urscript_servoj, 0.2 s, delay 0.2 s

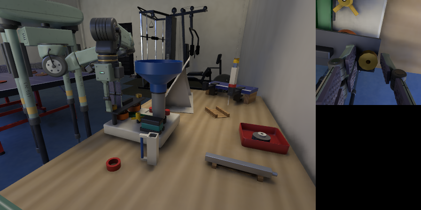R joints -58 105 81 106 73 95 102, 696 26 123, 0 1 -100, 48 -88 -1, 36. Torso joints 614. Base. Camera 1183 -251 313, -65 68 -34, 73 69 0
servoj([-1.0111, 1.8272, 1.4082, 1.8449, 1.2814, 1.6584, 1.7775])
rq_move(178)
set_torso([0.614])
set_base([0.000, 0.000, 0.0000])

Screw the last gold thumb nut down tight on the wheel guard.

servoj([-1.0274, 1.9113, 1.4698, 1.8429, 1.2104, 1.5710, 0.9036])
